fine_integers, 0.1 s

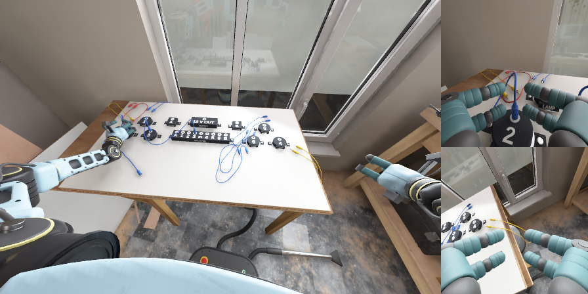R 460 -394 189, 78 0 -62, -24 -92 -30, 25, tips 19 -21 109, 19 21 109, -19 21 109, -19 -21 109. L 586 625 90, 92 39 -6, 39 -92 0, 23, tips 19 20 109, 19 -19 109, -19 -20 109, -19 20 109. Base. Head 12 50. Camera 127 16 589, 62 13 -77, 21 -98 0
46021,-39444,18903,-26335,5303,-12679,2537,1857,-2072,10927,1857,2086,10919,-1857,2114,10916,-1857,-2114,10917,58571,62525,8964,-20631,-4164,-19472,2343,1855,2018,10882,1857,-1945,10902,-1857,-1953,10921,-1857,1956,10907,0,0,0,2079,8809

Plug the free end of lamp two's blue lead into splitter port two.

46022,-39449,18889,-26329,5304,-12682,2482,1857,-2074,10914,1857,2038,10857,-1857,2083,10856,-1857,-2082,10857,56120,61514,9679,-20629,-4154,-19487,2565,1855,2109,10877,1857,-2059,10896,-1857,-2087,10910,-1857,2096,10893,0,1,1,2079,8809
